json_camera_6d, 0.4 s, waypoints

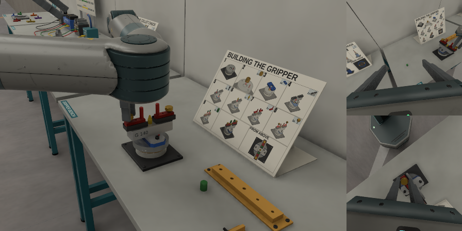R -131 -4 925, 0 90 43, 24 -42 88, 29. L -418 -390 1175, 74 53 42, 15 47 -87, 128. Base. Camera 1353, 0 -90 -43
{"right": {"position": [-0.131, -0.004, 0.925], "rotation": [-0.972, -0.106, 0.211, 0.236, -0.421, 0.876], "gripper": 0.029}, "left": {"position": [-0.418, -0.390, 1.175], "rotation": [0.659, -0.705, -0.261, 0.154, 0.467, -0.871], "gripper": 0.128}, "base": [0.000, 0.000, 0.000]}

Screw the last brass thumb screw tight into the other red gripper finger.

{"right": {"position": [-0.132, -0.004, 0.925], "rotation": [-0.654, 0.324, -0.684, -0.757, -0.283, 0.589], "gripper": 0.029}, "left": {"position": [-0.418, -0.390, 1.175], "rotation": [0.659, -0.705, -0.262, 0.155, 0.468, -0.870], "gripper": 0.128}, "base": [0.000, 0.000, 0.000]}
